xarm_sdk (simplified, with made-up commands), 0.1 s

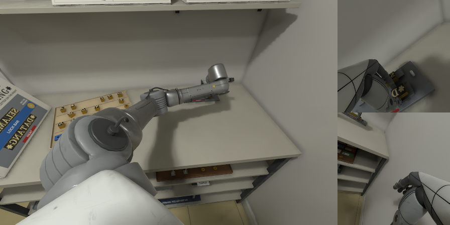R 468 -333 911, 0 0 -100, 91 42 0, 104, tips 9 -10 133, 25 112 135, 6 113 135, -11 113 131. L 764 474 837, 0 0 -100, -57 -82 0, 10, tips 16 -33 134, 17 -69 135, 7 -49 68, -11 -47 60. Base. Head 50 43. Camera 109 64 1373, 47 56 -68, 77 -64 0
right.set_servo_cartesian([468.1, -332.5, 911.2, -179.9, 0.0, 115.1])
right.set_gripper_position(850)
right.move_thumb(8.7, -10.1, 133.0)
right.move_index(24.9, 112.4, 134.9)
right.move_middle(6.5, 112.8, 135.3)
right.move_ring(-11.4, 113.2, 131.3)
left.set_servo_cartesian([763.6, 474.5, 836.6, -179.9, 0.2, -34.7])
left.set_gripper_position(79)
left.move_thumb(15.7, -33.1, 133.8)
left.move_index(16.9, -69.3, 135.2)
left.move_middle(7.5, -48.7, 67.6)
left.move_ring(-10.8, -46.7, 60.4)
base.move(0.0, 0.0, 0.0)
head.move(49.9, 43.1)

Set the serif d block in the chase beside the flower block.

right.set_servo_cartesian([467.9, -332.5, 911.3, -180.0, -0.1, 115.1])
right.move_thumb(8.8, -9.9, 133.1)
right.move_index(24.9, 112.2, 134.9)
right.move_middle(6.5, 112.7, 135.4)
right.move_ring(-11.4, 113.0, 131.4)
left.set_servo_cartesian([763.3, 474.4, 836.9, -179.9, 0.2, -34.7])
left.set_gripper_position(65)
left.move_thumb(15.7, -32.1, 133.8)
left.move_index(16.9, -70.3, 135.2)
left.move_middle(7.4, -48.0, 67.8)
base.move(0.0, -0.1, 0.0)
